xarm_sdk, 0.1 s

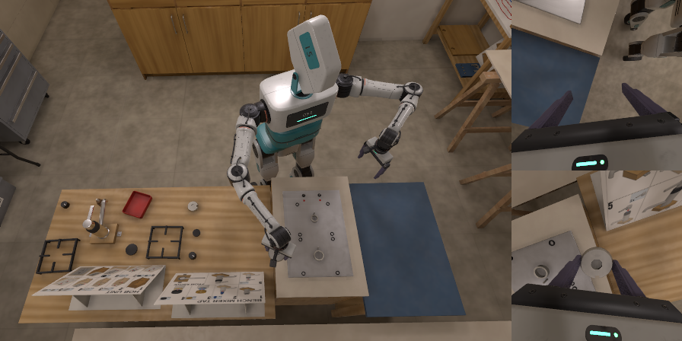R 615 -346 977, 0 0 -100, -75 -67 0, 75. L 399 252 978, 0 0 -100, -100 -9 0, 120. Base. Camera 844 -517 2258, -44 16 -88, 38 93 -2
right.set_servo_cartesian([614.8, -346.1, 976.6, -180.0, 0.2, -48.2])
right.set_gripper_position(497)
left.set_servo_cartesian([398.5, 252.1, 977.9, 179.8, 0.1, -85.0])
left.set_gripper_position(800)
base.move(0.0, 0.0, 0.0)

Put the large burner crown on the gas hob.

right.set_servo_cartesian([615.0, -346.2, 976.8, -179.8, 0.0, -48.2])
right.set_gripper_position(431)
left.set_servo_cartesian([398.3, 251.9, 978.0, 179.8, 0.1, -85.0])
base.move(0.0, 0.0, 6.4)
